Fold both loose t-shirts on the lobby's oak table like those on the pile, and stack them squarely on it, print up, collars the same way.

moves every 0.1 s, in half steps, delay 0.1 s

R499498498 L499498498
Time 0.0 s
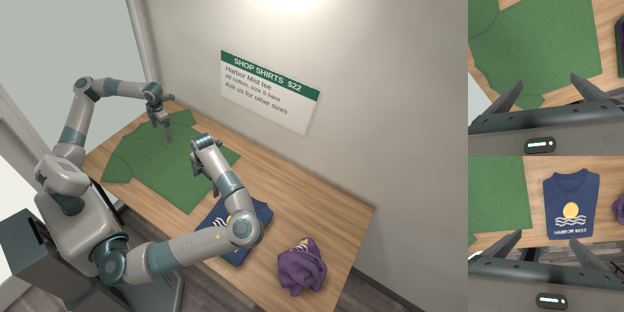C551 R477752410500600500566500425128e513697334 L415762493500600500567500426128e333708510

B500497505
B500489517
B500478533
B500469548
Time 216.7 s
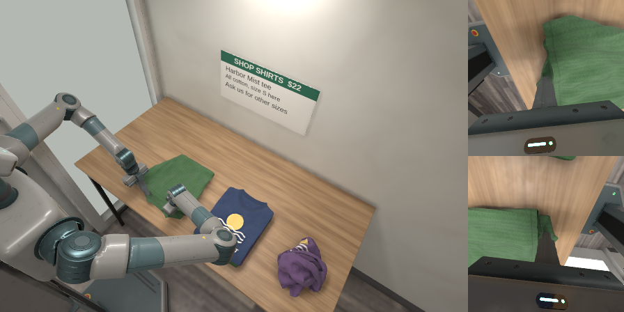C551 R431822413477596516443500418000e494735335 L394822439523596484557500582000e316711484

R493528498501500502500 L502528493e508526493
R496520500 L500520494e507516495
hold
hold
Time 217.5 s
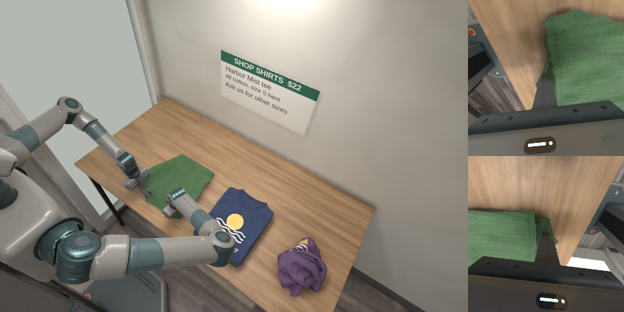C551 R430827413476596517443500418000e493738335 L395828437524596484557500582000e317716483

R479504474e500502494 L479502474
R477504468 L475502469
R476504464 L475502467
R475504462 L474502465
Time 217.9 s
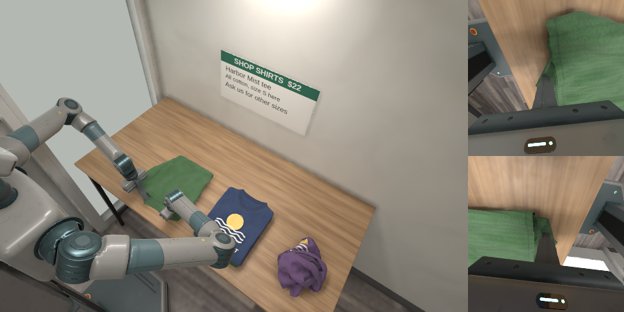C551 R427827410476596517443501418000e493738334 L392828434524596484557499582000e316717483

R475504462 L474502465
R476504464 L474502465
R477504466 L477502468
R478504470 L481502471
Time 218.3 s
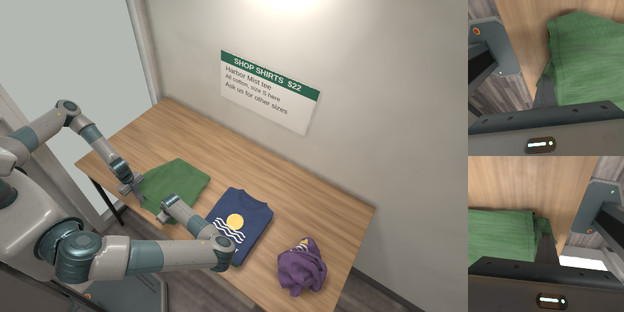C551 R424827405476596517443501418000e493739331 L389828429524596484557499582000e313720482

R482504475 L483502477e497508499
R486504480 L485502482e500502500
hold
R495502491498500501510 L493500494498500501510
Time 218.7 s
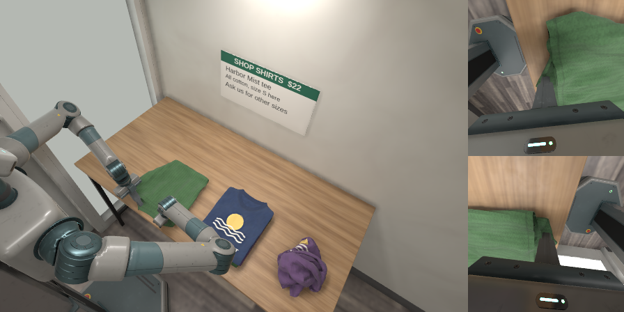C551 R422827401476596517443501418000e493740329 L387828426524596484557499582000e312721482

R498496494497500499509 L496494500500500500509
R501488497497500499511 L496488506501500502507
R505478502497500497500 L494478513501500504500
R507466508498500494508 L492466518504500505514
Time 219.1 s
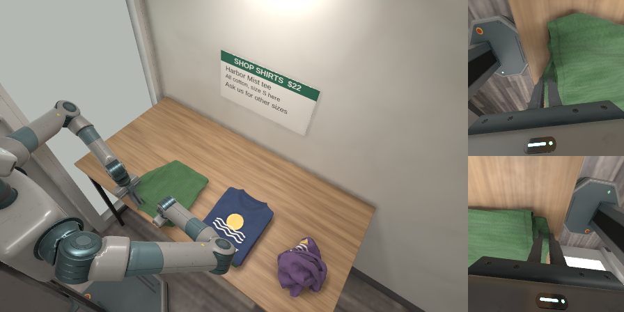C551 R421827401476596516443500418016e493740329 L386827425524596484557500582010e312721482

R510460509495500493500 L489458521505500507500
R511456511495500493508 L488456526505500507508
R511456511495500493500e508470531 L488456526505500507500
R511458511495500493508 L490460525505500507508
